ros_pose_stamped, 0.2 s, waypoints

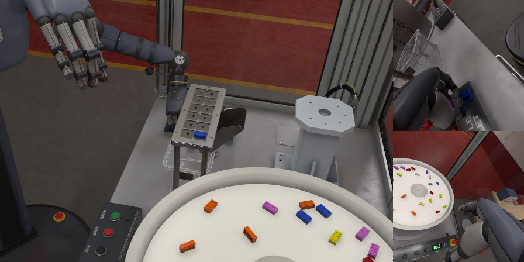R 610 -13 1378, 0 0 -100, 100 0 0, 96, tips 15 -12 123, 21 106 124, 4 106 125, -13 107 122, -28 104 102. L 215 539 742, 11 9 -99, -63 78 0, 0, tips 18 -37 104, 20 -51 105, 7 -43 65, -10 -40 58, -21 -41 52. Base. Camera 1146 -297 1721, -55 56 -62, 68 73 6
right_pose: {position: {x: 0.6105, y: -0.0135, z: 1.3781}, orientation: {x: -0.707, y: -0.707, z: -0.001, w: 0.001}}
right_gripper: {position: 0.0960}
right_thumb: {thumb_x: 0.0149, thumb_y: -0.0120, thumb_z: 0.1231}
right_index: {index_x: 0.0211, index_y: 0.1056, index_z: 0.1242}
right_middle: {middle_x: 0.0040, middle_y: 0.1063, middle_z: 0.1253}
right_ring: {ring_x: -0.0125, ring_y: 0.1067, ring_z: 0.1216}
right_little: {little_x: -0.0281, little_y: 0.1043, little_z: 0.1022}
left_pose: {position: {x: 0.2147, y: 0.5386, z: 0.7418}, orientation: {x: -0.334, y: 0.940, z: 0.022, w: 0.067}}
left_gripper: {position: 0.0000}
left_thumb: {thumb_x: 0.0181, thumb_y: -0.0371, thumb_z: 0.1042}
left_index: {index_x: 0.0196, index_y: -0.0513, index_z: 0.1049}
left_middle: {middle_x: 0.0065, middle_y: -0.0434, middle_z: 0.0645}
left_ring: {ring_x: -0.0097, ring_y: -0.0404, ring_z: 0.0580}
left_little: {little_x: -0.0215, little_y: -0.0408, little_z: 0.0524}
base: {forward: 0.0000, left: 0.0000, turn_left: 0.000}

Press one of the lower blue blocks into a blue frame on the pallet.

right_pose: {position: {x: 0.6114, y: -0.0113, z: 1.3781}, orientation: {x: -0.707, y: -0.707, z: 0.000, w: 0.000}}
left_pose: {position: {x: 0.2127, y: 0.5376, z: 0.7366}, orientation: {x: -0.332, y: 0.941, z: 0.022, w: 0.065}}
left_thumb: {thumb_x: 0.0181, thumb_y: -0.0381, thumb_z: 0.1042}
left_index: {index_x: 0.0196, index_y: -0.0503, index_z: 0.1049}
left_middle: {middle_x: 0.0065, middle_y: -0.0434, middle_z: 0.0655}
left_ring: {ring_x: -0.0097, ring_y: -0.0404, ring_z: 0.0590}
left_little: {little_x: -0.0215, little_y: -0.0408, little_z: 0.0534}
base: {forward: -0.0001, left: 0.0000, turn_left: 0.000}
